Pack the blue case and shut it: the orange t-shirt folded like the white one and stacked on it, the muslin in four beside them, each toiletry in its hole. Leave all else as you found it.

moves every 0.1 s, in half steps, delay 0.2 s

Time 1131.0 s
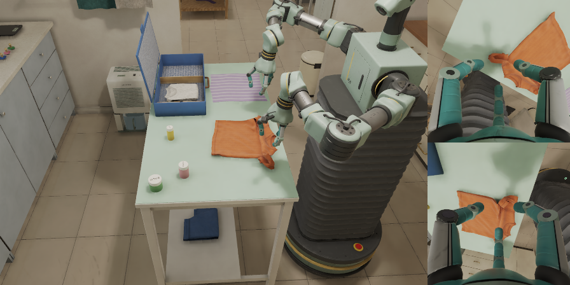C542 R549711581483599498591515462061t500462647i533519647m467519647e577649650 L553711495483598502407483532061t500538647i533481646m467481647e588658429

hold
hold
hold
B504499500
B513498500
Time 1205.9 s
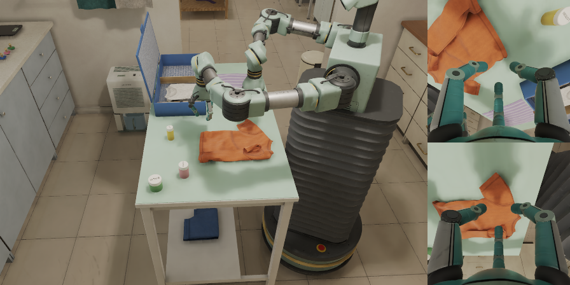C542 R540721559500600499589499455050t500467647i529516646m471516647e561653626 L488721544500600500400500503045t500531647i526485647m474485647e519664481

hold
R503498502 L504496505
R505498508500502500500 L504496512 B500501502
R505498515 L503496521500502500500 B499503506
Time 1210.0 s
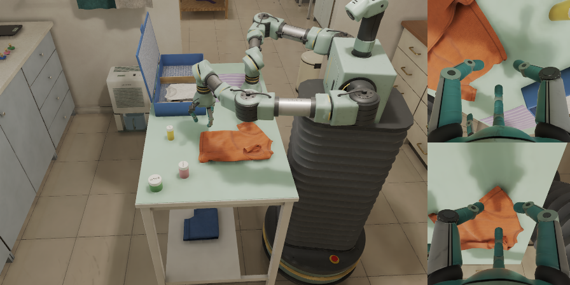C542 R538732566500600499589500455060t500462647i533519646m467519647e555660633 L488732546500600500400500503059t500538647i532481647m467481647e530672490

R500520512 L503520502502500501500
hold
hold
hold
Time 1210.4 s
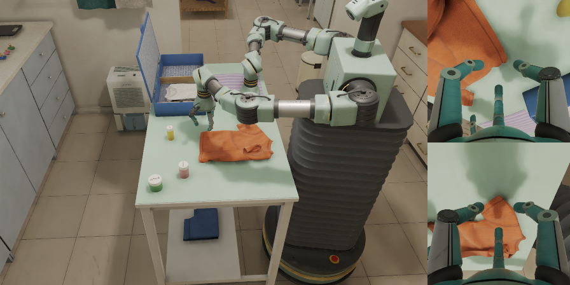C542 R537738569500600500589500455060t500462647i533519646m467519647e557665635 L488738548500600500400500503059t500538647i532481647m467481647e530676491

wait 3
R500498496 L503496495
R501498494 L504496493
hold
hold
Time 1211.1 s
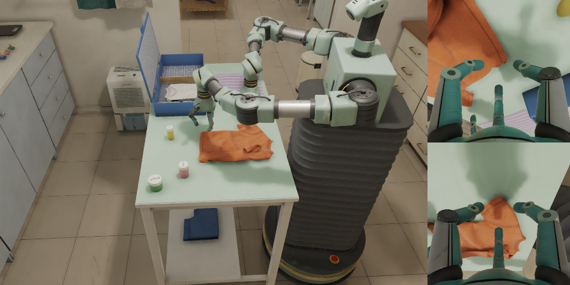C542 R537738569500600500589500455060t500462647i533519646m467519647e557665635 L488738547500600500400500503059t500538647i532481647m467481647e530676491

hold
hold
R503504499 L504504498
R502512497 L504512498
R503522495 L504522498
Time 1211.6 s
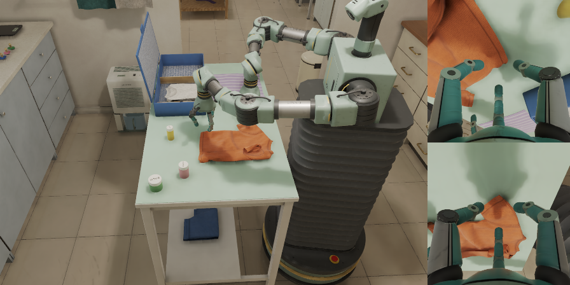C542 R537738569500600500589500455060t500462647i533519646m467519647e557665635 L488738547500600500400500503059t500538647i532481647m467481647e530676490

R503528495 L504528498
R503532495 L504532498
R503534495 L505534496
R503534495 L505534496
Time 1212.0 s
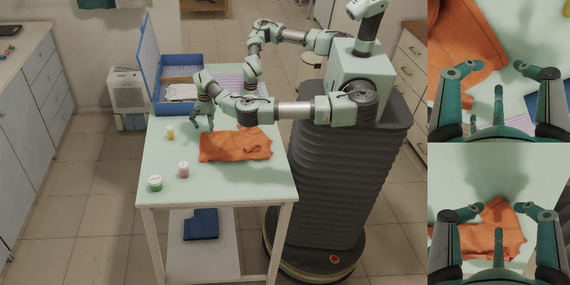C542 R537742568500600500589500455060t500462647i533519646m467519647e556668634 L488742547500600500400500503059t500538647i532481647m467481647e531678490

R503532495 L505532496
R503530495 L505528496
R503524495 L504522498
R502516497 L504514498
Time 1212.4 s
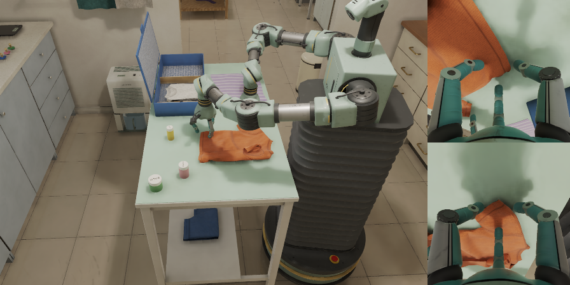C542 R538748568500600500589500455060t500462647i533519646m467519647e556672634 L488747547500600500400500503059t500538647i532481647m467481647e531682490

hold
hold
hold
hold
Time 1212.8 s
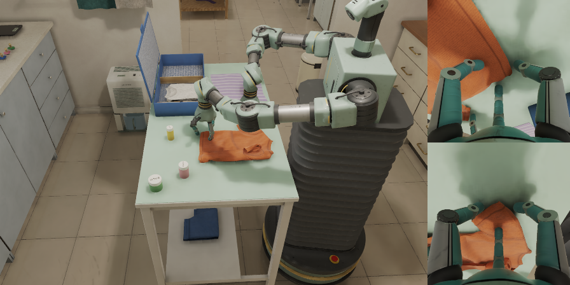C542 R538751568500600500589500455060t500462647i533519646m467519647e556675633 L488750547500600500400500503059t500538647i532481647m467481647e532684491

Rt500506500i496497500m504497500 Lt500495500i495503500m505503500
hold
Rt500506500m504498500 Lt500495500i495503500
Rt500506500i496498500m505498500 Lt500495500i495503500m505503500
Rt500506500i496498500m505498500 Lt500495500i495503500
Rt500506500i496498500m505497500 Lt500495500i495503500m505503500
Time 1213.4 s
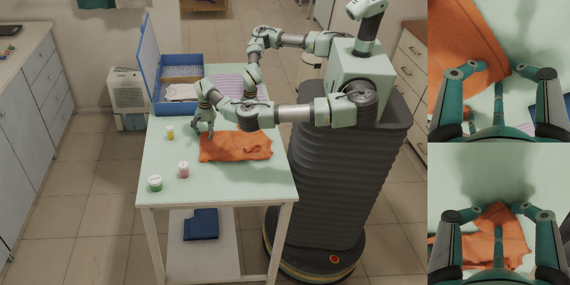C542 R538751568500600500589500455050t500468647i529517646m471517647e556675633 L488750547500600500400500503049t500533646i528483647m472484647e532684491

Rt500506500i496498500m504497500 Lt500495500i495503500m505503500
Rt500506500i496498500m504497500 Lt500495500i495503500m505503500
Rt500506500i496498500m505497500 Lt500495500i495503500m505503500
Rt500506500i496498500m505498500 Lt500495500i495503500m505503500
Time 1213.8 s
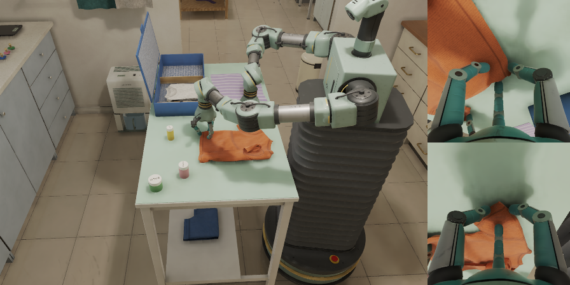C542 R538751568500600500589500455038t500476647i525514646m476514647e556675633 L488750547500600500400500503037t500526646i522487647m477487647e532684491

Rt500506500i496498500m505497500 Lt500495500i495504500m505503500
Rt500506500i496498500m505497500 Lt500495500i495504500m505503500
Rt500506500i496497500m505497500 Lt500495500i495503499m505503499
Rt500506500i496497500m505497500 Lt500495500i494503499m505503499
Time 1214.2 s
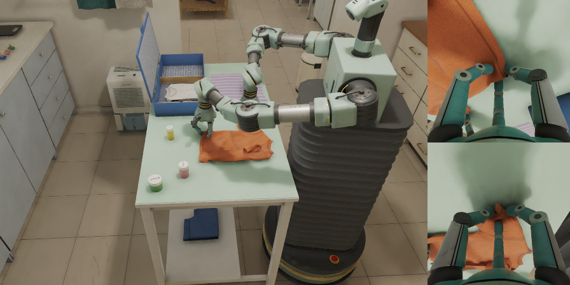C542 R538751568500600500589500455026t500483647i520512646m481511647e556675633 L488750547500600500400500503023t500520647i516490647m483490647e532684491

Rt500506499i496497500m505497499 Lt500495500i495503500m505503500
Rt500506499i496498500m505497499 Lt500495500i495503500
Rt500506500i496498500m505497500 Lt500495500i495503500m504502500
Ri496498500 Lt500495500i494503500m505503500
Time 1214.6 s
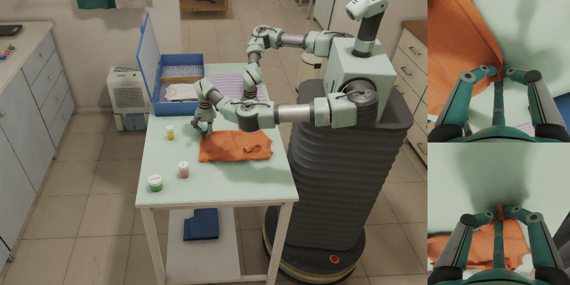C542 R538751568500600500589500455013t500491647i516509647m487508647e556675633 L488750547500600500400500503011t500514647i511494647m488493646e532684491

Rt500505500i496497500m505497500 Lt500494499i494503499m506504499
Rt500506499i495497500m506496499 Lt500493499i493504499m507504499
Rt500503498i494496499m507495498 Lt500496498i495503497m505503497
Rt500503498i493496499m503498498 Lt500492496i489506494m510506494
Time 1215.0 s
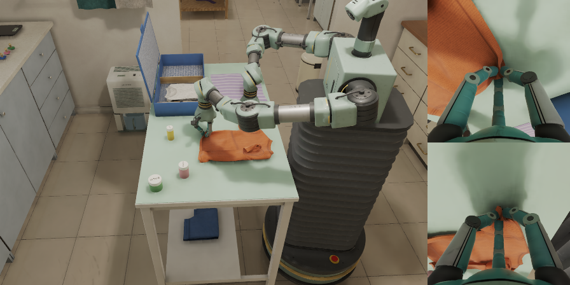C542 R538750568500600500589500455006t500494648i513508647m489507648e556675633 L488750546500600500400500503005t500511648i508496649m490494649e532684491

Rt500505498i496497498m505496497 Lt500488494i485509491m515509491
Rt500509496i492495495m509494495 Li484509491
Rt500512494i488493492m514492492 Lt500488494m515509492
Rt500512494i487492492m514491492
Rt500512494m514491492
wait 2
R502488497 L502492497
R503478495 L503486495
R504468490 L503480495
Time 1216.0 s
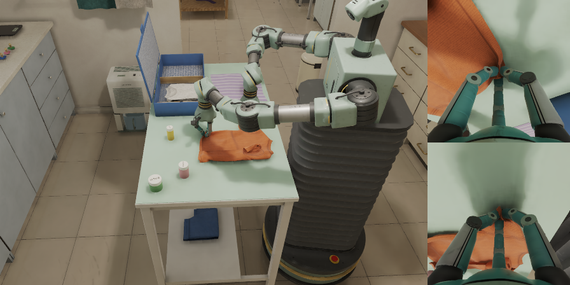C542 R538750568500600500589500455004t500495648i511508648m490507648e556675633 L488750546500600500400500503004t500510648i507496649m491494649e532684491

R504464490 L504478493
R503464488 L504478493
R502466489 L503480495
R503474492 L502484497
